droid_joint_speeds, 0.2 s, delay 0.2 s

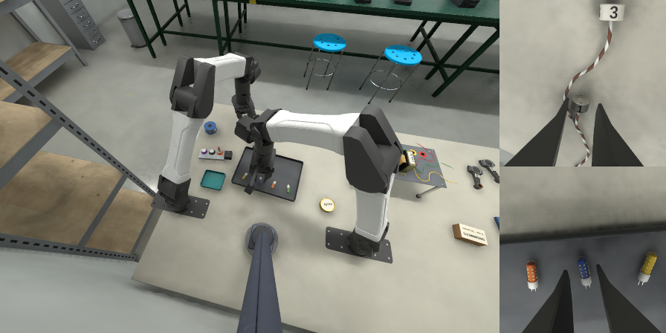R joints 63 29 90 61 92 62, 200 43 25, 3 -2 -100, -1 100 -2, 27. L joints 16 42 70 68 91 45, 455 157 23, 2 2 -100, -49 87 0, 27. Camera -95 15 629, 49 11 -86, 22 -97 0

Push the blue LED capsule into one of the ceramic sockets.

[-0.02, 0.03, 0.00, 0.00, -0.02, 0.00, 0.63, 0.00, 0.00, 0.01, -0.03, 0.00, 0.00, 0.64]
